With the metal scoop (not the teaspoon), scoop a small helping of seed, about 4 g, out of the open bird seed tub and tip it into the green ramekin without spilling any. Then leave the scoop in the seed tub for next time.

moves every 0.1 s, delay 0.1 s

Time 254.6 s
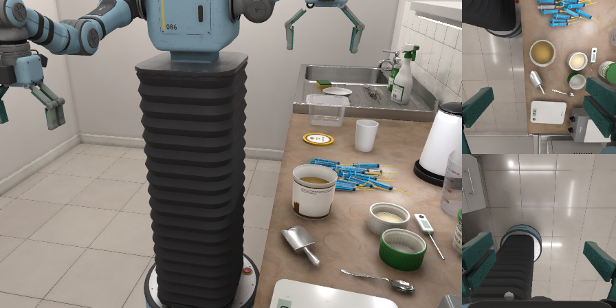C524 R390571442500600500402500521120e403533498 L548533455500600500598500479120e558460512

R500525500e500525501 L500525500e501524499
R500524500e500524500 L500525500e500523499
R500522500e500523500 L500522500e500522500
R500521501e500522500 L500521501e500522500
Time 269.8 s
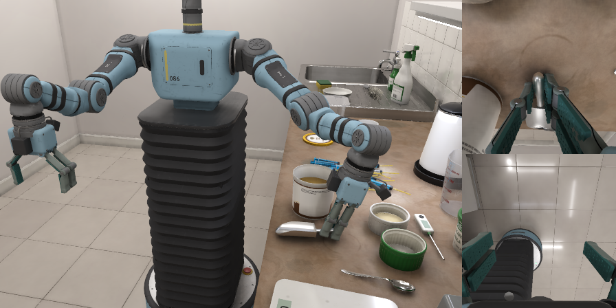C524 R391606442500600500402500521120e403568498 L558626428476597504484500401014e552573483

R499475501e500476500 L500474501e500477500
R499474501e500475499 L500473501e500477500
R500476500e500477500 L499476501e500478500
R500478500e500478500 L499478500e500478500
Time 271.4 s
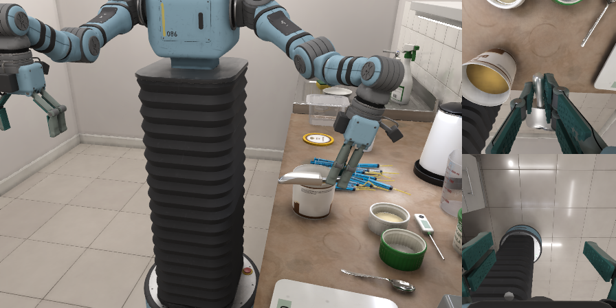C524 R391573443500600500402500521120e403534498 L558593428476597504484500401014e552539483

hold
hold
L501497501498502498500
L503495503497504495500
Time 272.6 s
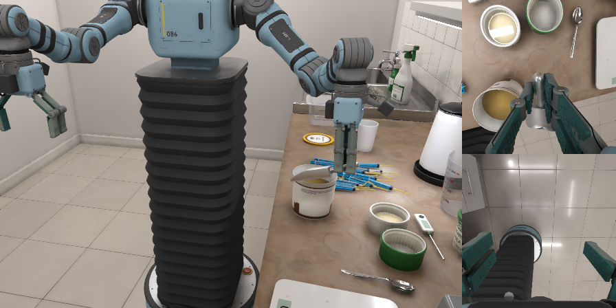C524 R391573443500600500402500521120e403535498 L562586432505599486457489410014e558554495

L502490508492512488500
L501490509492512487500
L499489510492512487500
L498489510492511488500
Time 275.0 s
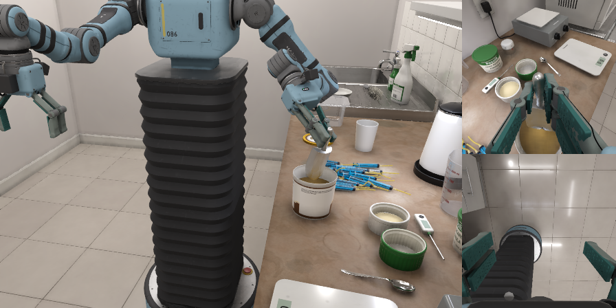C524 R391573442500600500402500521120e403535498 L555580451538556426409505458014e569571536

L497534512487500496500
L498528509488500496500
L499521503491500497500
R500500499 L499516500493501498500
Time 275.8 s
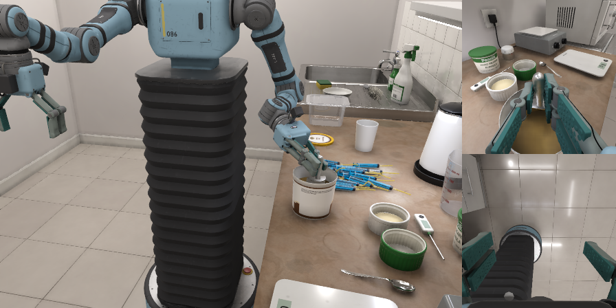C524 R391573442500600500402500521120e403534498 L553599457541530414410502457014e550581563

L497500515
L497499511503500501500
L499497503508499503500
R500500500 L502496495513499504500
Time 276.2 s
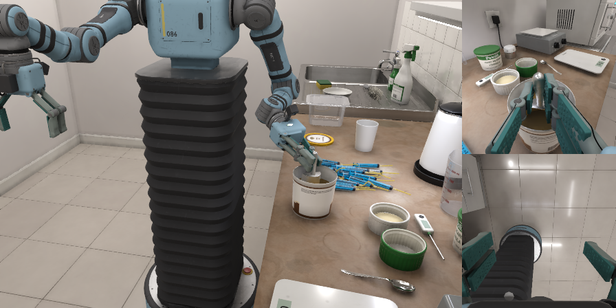C524 R390573443500600500402500521120e403534498 L551599463541530414410501457014e548580569

L503496490516500505500
L503496488518500505500
L503495488518501505500
L503493488516501505500
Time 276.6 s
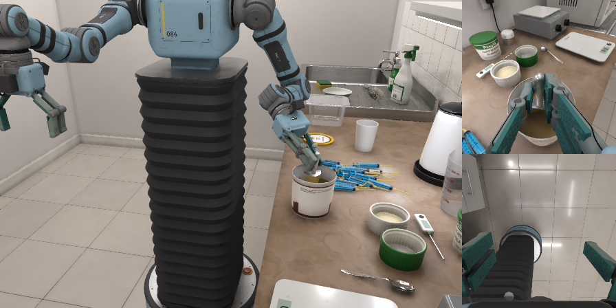C524 R391573442500600500402500521120e403535498 L552598460539553424410505457014e560578553

L502488491511503503500
L502483492507504501500
L502477492504505501500
L502473490502504501500
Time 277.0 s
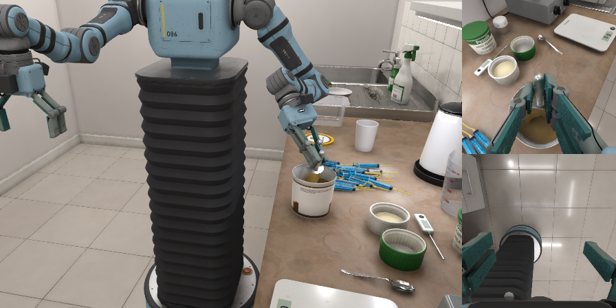C524 R391573442500600500402500521120e403535498 L553594456534565432408508462014e567573543

L502470488503503501500
L502469486506502501500
L502470484508503501500
L501473483509504502500
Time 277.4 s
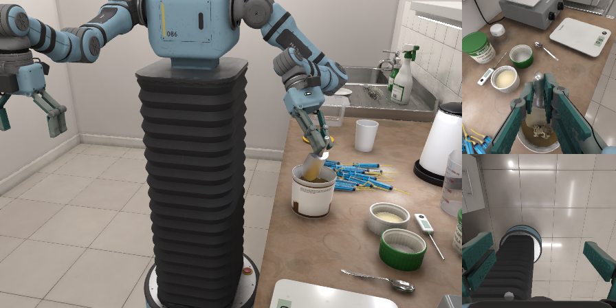C524 R391573443500600500402500521120e403535498 L554580451529570435406509467014e577560526

L500481487507504502500
L500488493504503501500
L500494497
hold
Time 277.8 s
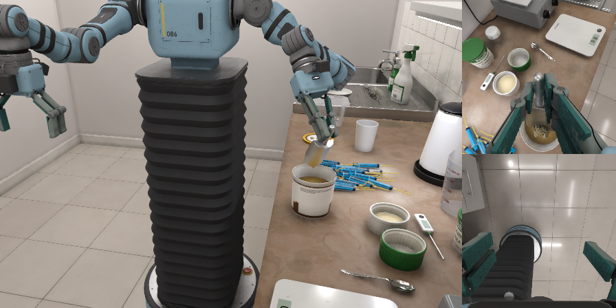C524 R390573442500600500402500521120e403535498 L555573446525577441404510473014e577556519

L500499500500500500500
hold
hold
hold
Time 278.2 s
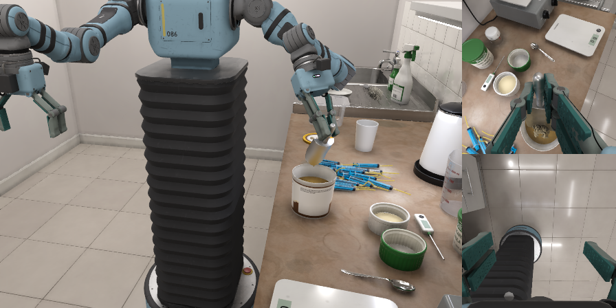C524 R391573443500600500402500521120e403535498 L555573446525577441404510473014e577556519

hold
L500500501
hold
L502500498
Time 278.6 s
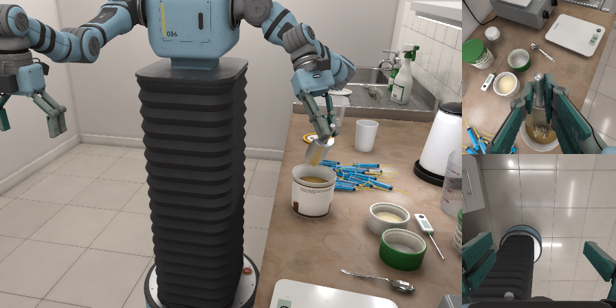C524 R391573442500600500402500521120e403535498 L555573446525577441404510473014e577556519

L505499494500498500500
L510499490500497500500
L514499486499495499500
L515499484499495499500
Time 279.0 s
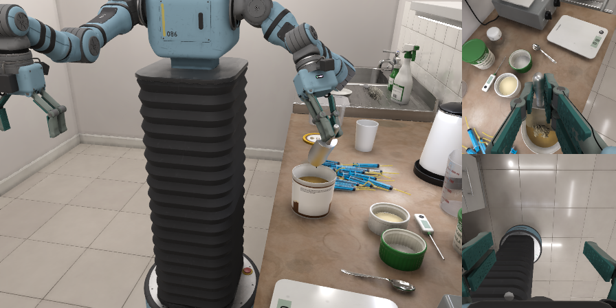C524 R390573443500600500402500521120e403535498 L557573444526577442405510471014e576556518

L515499484499495499500
L515499484498495499500
L515500484498495499500
L515501484498495499500
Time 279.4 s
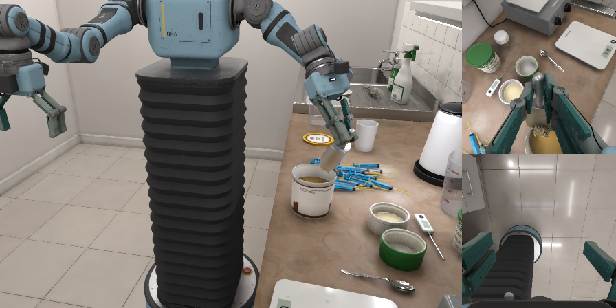C524 R391573442500600500402500521120e403535498 L564572436531576443408510463014e572558514

L515503485499495499500
L515504485498495499500
L515504485498495499500
L515505485498495499500
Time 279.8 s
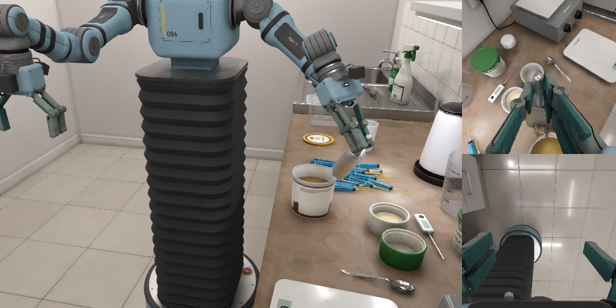C524 R391573442500600500402500521120e403535498 L571574429536575445411510457014e569559510

L514505485498495499500
L513506486498496499500
L513505486498496499500
L514505486498495499500
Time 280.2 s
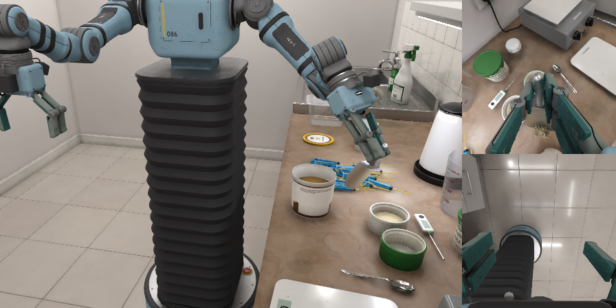C524 R391573442500600500402500521120e403535498 L577577423540574446414510451014e565560507

L514505485498495499500
L513506485498496499500
L513506486498496499500
L514506486498496499500
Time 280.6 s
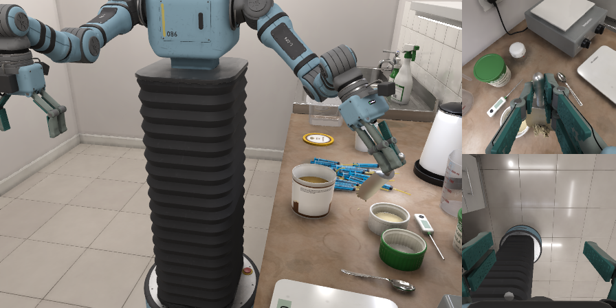C524 R391573442500600500402500521120e403535498 L582579417543573447417510446014e562560503

L514505486497496499500
L514505486497495498500
L513506486498495498500
L513506486498496499500
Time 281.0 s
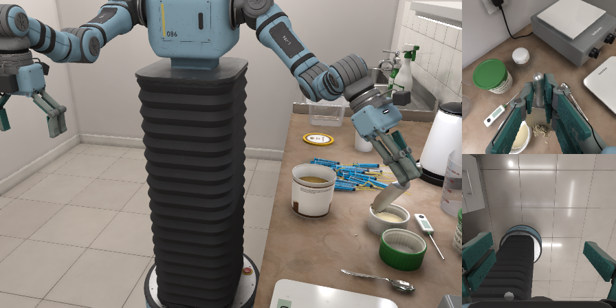C524 R391573442500600500402500521120e403535498 L588581411547571448420509440014e558558499

L514506485498496499500
L513505486498496499500
L513505486498496499500
L512505487498496499500
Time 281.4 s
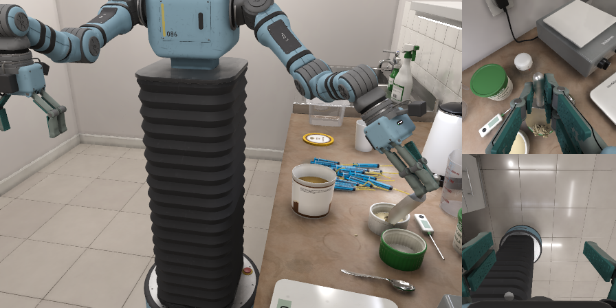C524 R391573442500600500402500521120e403535498 L594584405551570450424509435014e554554492

L511505488498496499500
L508503490498497499500
L505502493
L502501497
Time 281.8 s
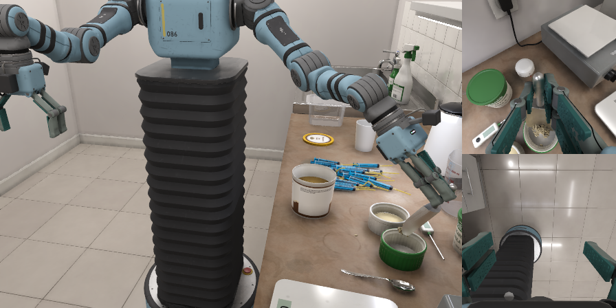C524 R391573442500600500402500521120e403535498 L599587399555568451428508431014e550546485

hold
hold
L500499500500499500500
hold
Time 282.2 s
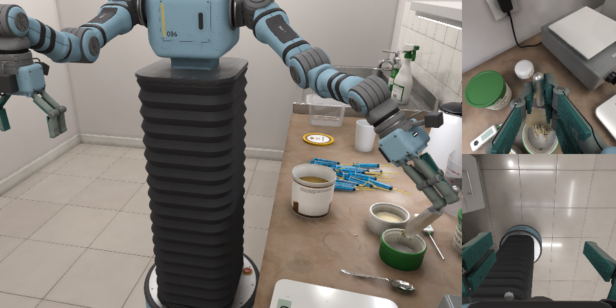C524 R391573442500600500402500521120e403535498 L599587399555568451428508431014e550546485

hold
hold
hold
hold
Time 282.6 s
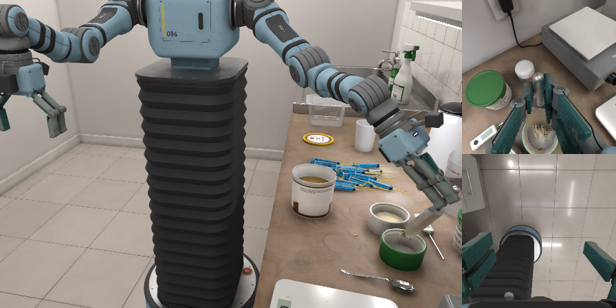C524 R390573442500600500402500521120e403535498 L599587399555568452429508430014e549545484

L499500503498498498500
L498501506496496496500
L496503510492493493500
L494504513490491490500
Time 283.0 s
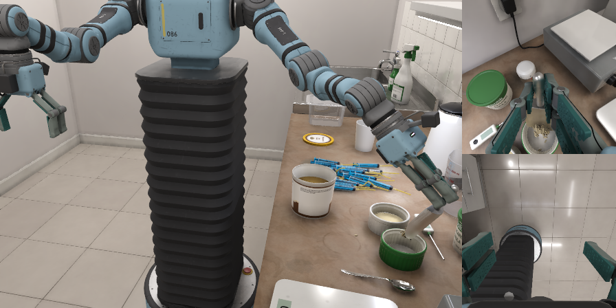C524 R391573442500600500402500521120e403535498 L599587400558565451431508428014e549549486

L491504514488490489500
L490504514488490488500
L489505514488491488500
L487505514487492487500
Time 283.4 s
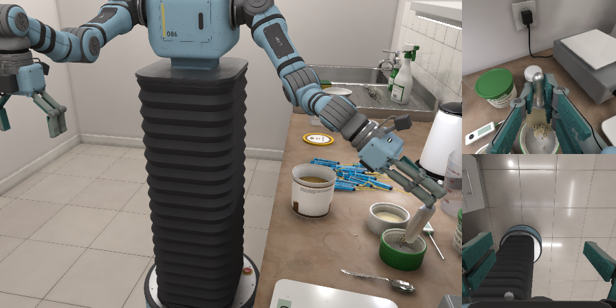C524 R391573442500600500402500521120e403535498 L595588405573548451442505419014e546561493

L486504514487494486500
L485503513488496485500
L484501513488496484500
L483498512488496484500
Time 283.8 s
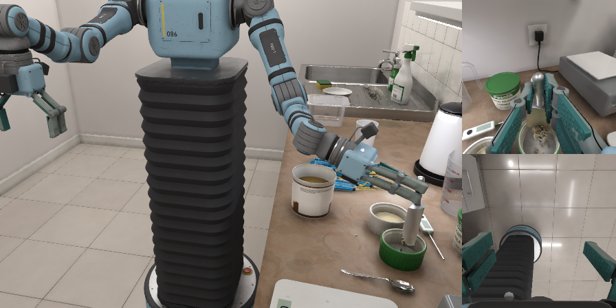C524 R391573442500600500402500521120e403535498 L590590411584524451450500414014e539570499

L482492512488496484500
L482485511488496485500
L483481510489496485500
L485480509490496486500
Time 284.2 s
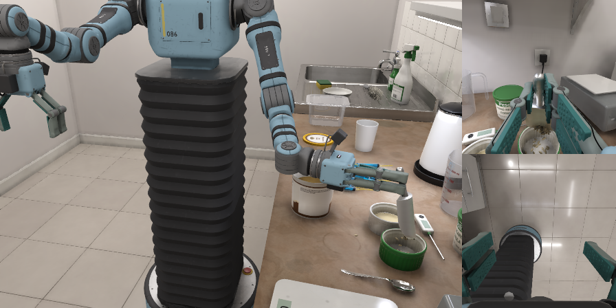C524 R391573442500600500402500521120e403535498 L583587416589497454454495411014e532573500

L489484507492497489500
L493490504495498493500
L496495502498499496500
hold
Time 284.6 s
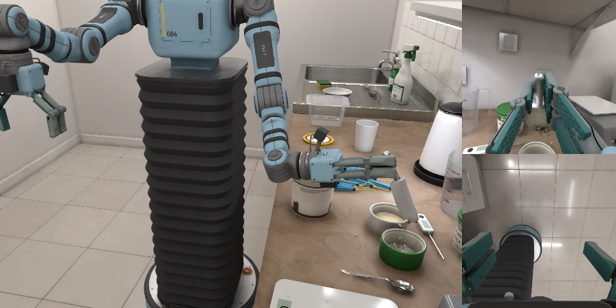C524 R390573442500600500402500521120e403535498 L578581419588477459457492410014e528572498

hold
hold
hold
hold
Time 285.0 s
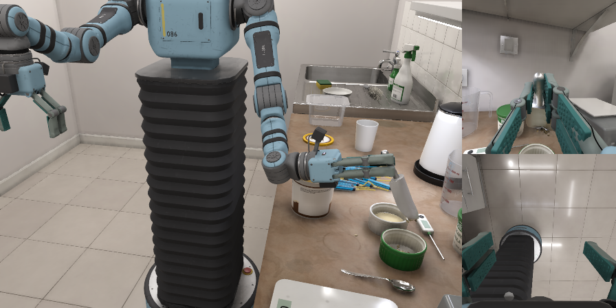C524 R391573442500600500402500521120e403535498 L578581419588477459457492410014e527572498

hold
hold
L503499499501500503500
L507499497504500506500
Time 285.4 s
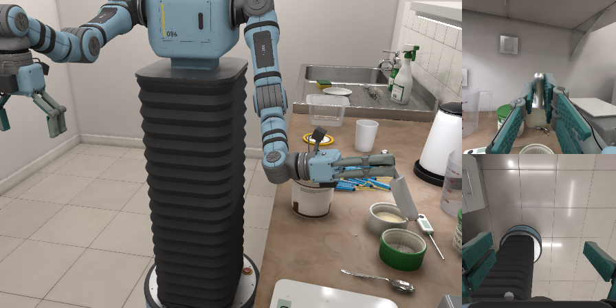C524 R390573442500600500402500521120e403535498 L578581419588477459457492410014e527572498

L511500494507501510500
L514501492509502513500
L516501490510503514500
L517502488511503515500
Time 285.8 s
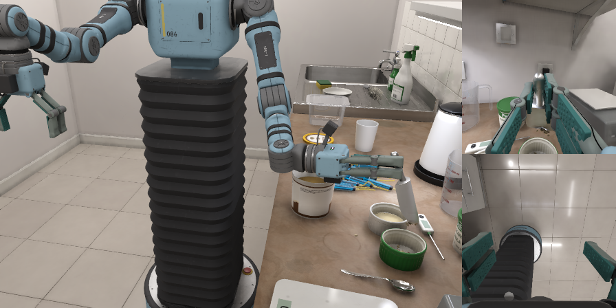C524 R390573442500600500402500521120e403535498 L582581416590492457457495410014e531573500

L517503488512503516500
L516504488512504516500
L516502488511504515500
L515500488511505514500
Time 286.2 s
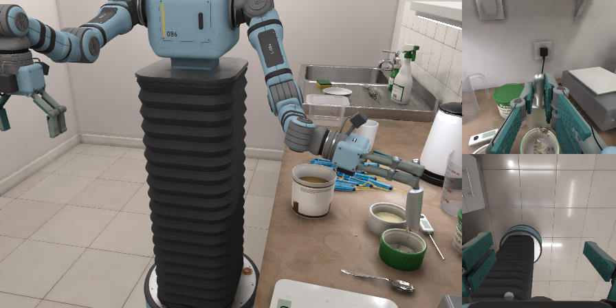C524 R391573442500600500402500521120e402535498 L589582411587519454453500412014e538569498

L514497488512506514500
L512495489512506514500
L510495490512506514500
L507496492511507513500
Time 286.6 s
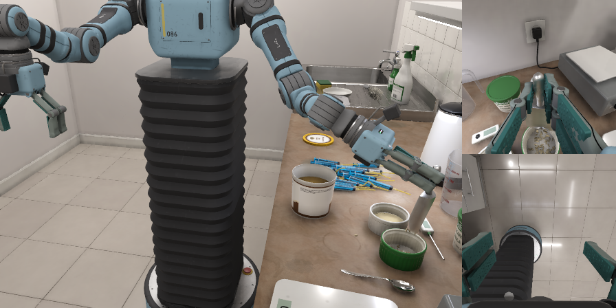C524 R391573442500600500402500521120e402535498 L595582406577543454447505416014e545561493

L502496496508507510500
L496496502506507507500
L491495509504506504500
L487495513503505503500
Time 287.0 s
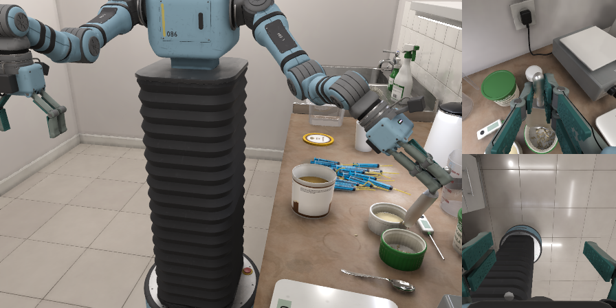C524 R391573442500600500402500521120e402535498 L596580404565560453438507422014e550555490

L486495515502505502500
L485496516502505501500
L485496516502505501500
L484496516502506501500
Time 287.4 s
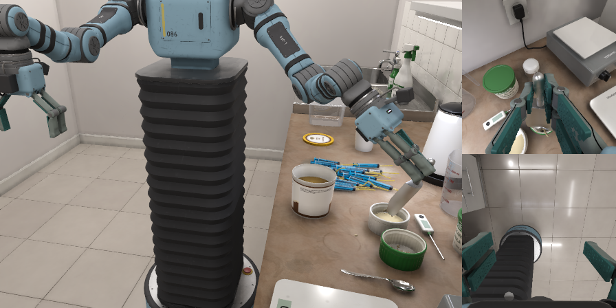C524 R391573442500600500402500521120e403534498 L589578411559563450431507428014e555560498

L484496516502506501500
L484496516501505501500
L484496516501505502500
L484495516501505502500
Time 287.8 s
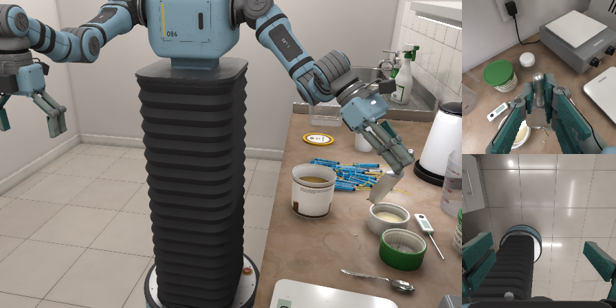C524 R391573442500600500402500521120e403534498 L583576417554565446425508434014e559562503

L484495516502505502500
L484496516501506501500
L484496517501506501500
L484496516501505502500
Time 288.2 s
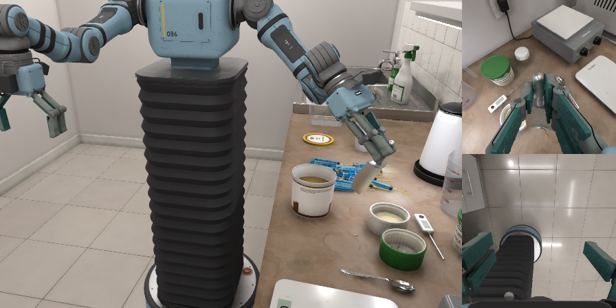C524 R391573442500600500402500521120e403534498 L575574424547567442419507442014e565563510

L484496516501505502500
L484496516501505501500
L484497517501505501500
L484498518502506501500
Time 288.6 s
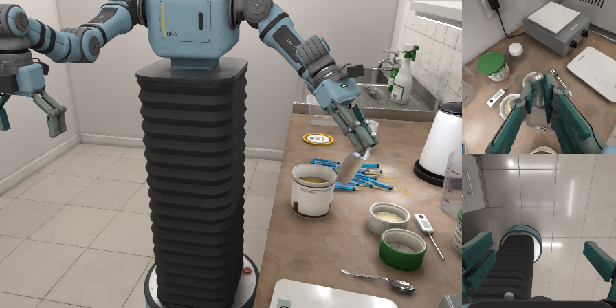C524 R391573442500600500402500521120e403534498 L569572430542568439415506448014e568562513

L485499517503506501500
L486499517503505501500
L486500517502505500500
L485500518502505500500
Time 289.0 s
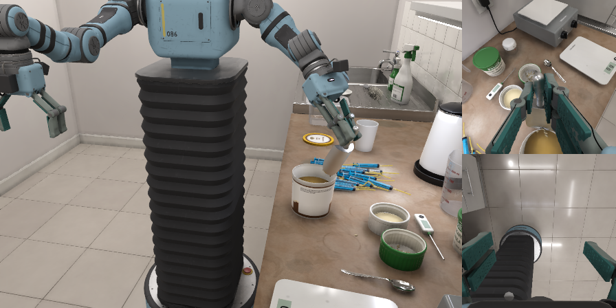C524 R391573442500600500402500521120e403534498 L563571437536570438410507456014e572560516

L486500517503505500500
L488500515503505501500
L491500511502503501500
L494500508501502501500
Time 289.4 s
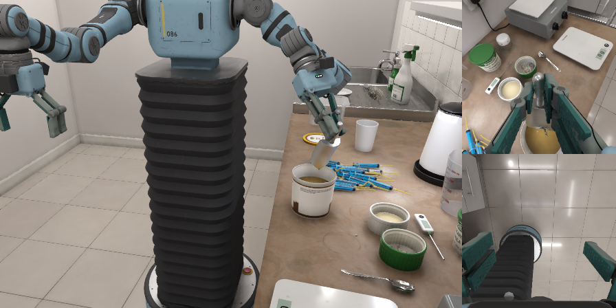C524 R390573442500600500402500521120e403535498 L557571444531572438407509464014e575559519

L497501504
L499500501500500500500
hold
hold
